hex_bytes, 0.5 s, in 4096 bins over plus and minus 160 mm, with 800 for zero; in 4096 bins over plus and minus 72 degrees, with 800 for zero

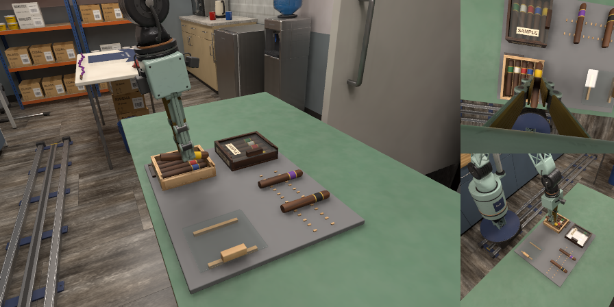R -132 354 671, 11 99 5, 40 0 -92, 19. Camera 1261, -3 49 87, 100 5 0

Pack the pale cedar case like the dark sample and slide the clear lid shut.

7E27E98187FA7F8804E9F
